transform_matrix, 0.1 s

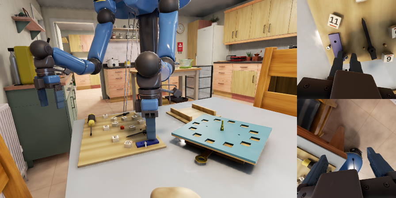R 590 -148 103, 0 0 -100, 0 -100 0, 94. L 571 304 32, 0 0 -100, -92 -39 0, 19. Base. Camera 1005 506 267, -88 -42 -24, -42 91 -5
right matrix: 1.000 0.002 0.001 0.590 0.002 -1.000 -0.001 -0.148 0.001 0.001 -1.000 0.103; gripper: 0.094
left matrix: 0.387 -0.922 0.001 0.571 -0.922 -0.387 0.003 0.304 -0.002 -0.002 -1.000 0.032; gripper: 0.019
base: 0.000 0.000 0.000

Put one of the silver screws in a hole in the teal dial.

left matrix: 0.387 -0.922 0.002 0.571 -0.922 -0.387 0.003 0.304 -0.002 -0.003 -1.000 0.033; gripper: 0.000
